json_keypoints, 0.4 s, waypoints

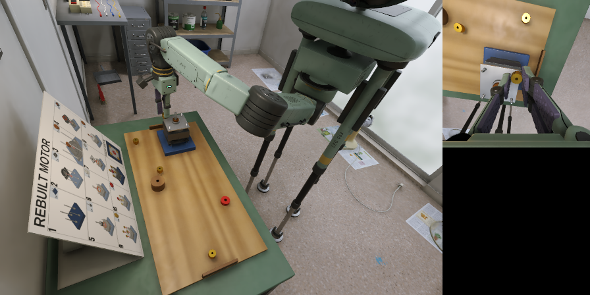R 579 -356 145, 0 0 -100, -20 -98 0, 19. Base. Camera 975 207 646, -58 -42 -69, -68 72 14
{"arm": {"points": [578.7, -355.9, 264.6, 582.7, -336.4, 144.6, 574.6, -374.9, 144.6]}, "base": [0.0, 0.0, 0.000]}

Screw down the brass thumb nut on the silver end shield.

{"arm": {"points": [578.5, -356.8, 264.6, 593.0, -349.8, 144.7, 564.3, -363.3, 144.6]}, "base": [-0.2, -0.1, 0.000]}
